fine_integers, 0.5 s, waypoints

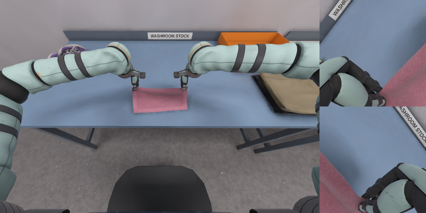R 538 -116 883, -19 -2 -98, 98 7 -19, 0, tips 14 28 105, 18 41 105, 2 42 104. L 536 115 884, -19 1 -98, -98 7 19, 0, tips 12 -28 105, 18 -41 105, 3 -40 106. Base. Head 0 46. Camera 183 0 1275, 52 0 -85, 0 -100 0
53833,-11581,88349,-20479,-21995,2213,39,1403,2844,10510,1765,4089,10503,246,4198,10408,53630,11509,88375,20458,-21999,-2128,0,1189,-2831,10484,1797,-4100,10501,325,-3979,10550,0,0,0,-9,8009

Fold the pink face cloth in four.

56810,-11572,85860,-19770,-21224,3561,0,1862,6927,8023,1450,1579,8906,419,3108,9769,56735,11538,85967,19752,-21218,-3428,0,1799,-6942,8068,1432,-1662,9001,487,-2631,9710,0,2,0,-14,8006
